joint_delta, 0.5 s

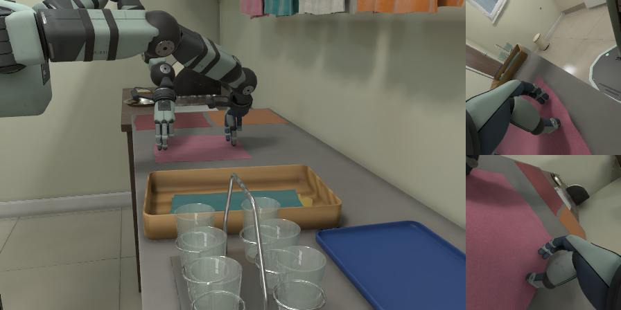R joints 96 -9 39 44 4 -42 -77, 589 93 16, 0 -1 -100, 12 99 -1, 40, tips 13 13 105, 20 65 105, 5 66 105, -8 34 55. L joints 125 25 18 116 -8 -20 -102, 393 106 17, 0 -1 -100, 12 99 -1, 40, tips 13 -13 104, 20 -65 105, 5 -66 105, -9 -34 55. Torso joints 674. Base. Camera 246 -1066 342, 27 92 -29, 96 -29 0

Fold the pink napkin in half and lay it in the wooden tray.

R492498497491498499498501t500500500i500501500m500500500r500500500 L491498500495498503498501t500500500i500500500m500500500r500500500 B500500500
